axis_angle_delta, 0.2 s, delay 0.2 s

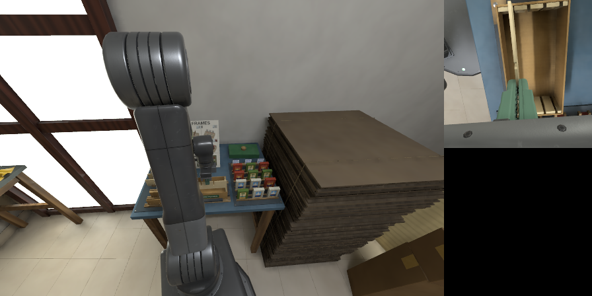R 361 -118 949, 0 0 -100, 96 -27 0, 2. Base. Camera -89 -30 1530, 73 -26 -63, -34 -94 0

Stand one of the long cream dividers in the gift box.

position: 0.0 0.0 -2.2; rotation: -0.08 -0.94 -0.32 0.1; gripper: 0.0
